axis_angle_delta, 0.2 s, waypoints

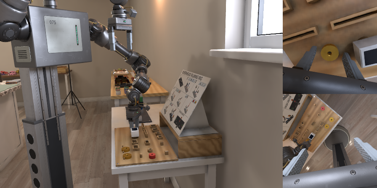R 456 28 508, 0 0 -100, 0 -100 0, 110. L 313 297 21, 0 0 -100, 17 -99 0, 62. Base. Camera 1091 -810 512, -53 82 -20, 84 54 -4

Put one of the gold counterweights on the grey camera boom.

right position: 0.0 0.0 0.0
left position: -0.1 0.0 -0.7; rotation: -0.44 -0.63 -0.64 0.1
base: 0.0 0.0 0.0
